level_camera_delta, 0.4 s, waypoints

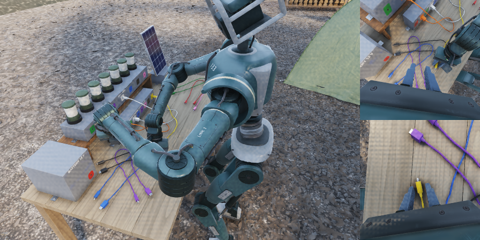R -142 798 715, -1 92 -38, -100 0 3, 28. L -252 589 658, -6 89 46, 99 1 12, 25. Base. Camera 813, -3 61 79, 100 5 0

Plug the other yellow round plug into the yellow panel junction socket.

R500504500500500500473 L499501501500500500500 B500501500
